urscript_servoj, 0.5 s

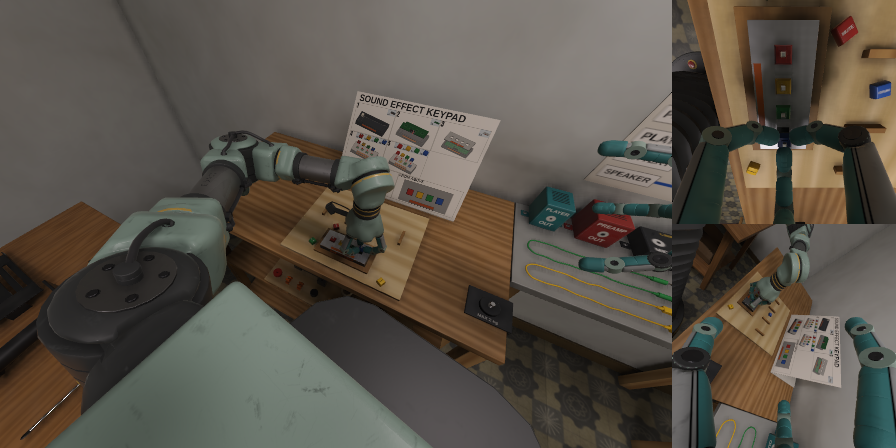R joints 69 46 -39 106 141 -89 62, 479 -107 341, 6 87 -49, 90 16 40, 142, tips 0 -82 147, 71 41 147, -71 41 147. L joints 71 47 -82 121 -140 111 75, 413 210 42, 0 0 -100, 77 63 0, 13, tips 0 15 133, 12 -7 133, -13 -7 133. Torso joints 298. Base. Camera 87 46 569, 51 39 -76, 60 -80 0
servoj([1.2103, 0.8035, -0.6771, 1.8517, 2.4605, -1.5507, 1.0737]) # right
rq_move(0) # right
set_thumb([0.000, -0.082, 0.147]) # right
set_index([0.071, 0.041, 0.147]) # right
set_middle([-0.071, 0.041, 0.147]) # right
servoj([1.2422, 0.8287, -1.4280, 2.1111, -2.4521, 1.9460, 1.3147]) # left
rq_move(231) # left
set_thumb([0.000, 0.015, 0.133]) # left
set_index([0.012, -0.007, 0.133]) # left
set_middle([-0.013, -0.007, 0.133]) # left
set_torso([0.298])
set_base([0.000, 0.000, 0.0000])

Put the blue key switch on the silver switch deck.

servoj([1.2351, 0.8324, -1.4321, 2.1177, -2.4662, 1.9432, 1.3283]) # left
rq_move(255) # left
set_thumb([0.000, 0.008, 0.129]) # left
set_index([0.002, -0.001, 0.126]) # left
set_middle([-0.004, -0.002, 0.127]) # left
set_base([0.000, 0.000, 0.0003])
